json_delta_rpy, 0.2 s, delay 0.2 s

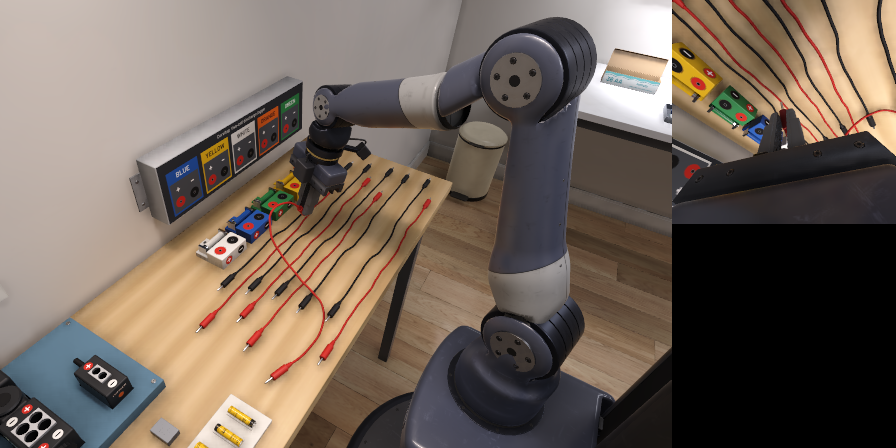R 514 -80 81, 18 14 -97, -93 35 -13, 10. Base. Camera 146 486 625, 35 -67 -66, -86 -51 7

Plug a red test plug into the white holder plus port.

{"arm": {"position": {"x": 18.4, "y": 33.8, "z": 3.5}, "rotation": {"roll": 7.5, "pitch": -2.4, "yaw": -2.6}, "grip": 0.00}}
